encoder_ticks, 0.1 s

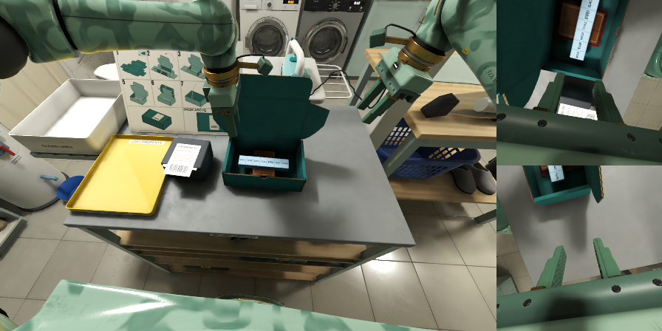R joints 78 37 -50 82 132 -134 -2, 546 -227 226, 0 26 -96, 100 2 1, 41. L joints 109 25 -105 91 131 -90 0, 503 87 190, 1 -10 -99, -100 -2 -1, 42. Torso joints 358. Base. Head 6 53. Camera 132 8 526, 59 7 -80, 11 -99 0
2930,2468,1482,2978,3555,518,2026,41,3286,2336,858,3079,3534,1025,2050,42,358,0,0,2048,2121,2654

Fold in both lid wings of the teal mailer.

2956,2416,1471,2909,3543,510,2014,41,3289,2419,898,3031,3597,980,1946,42,358,0,0,2048,2121,2654
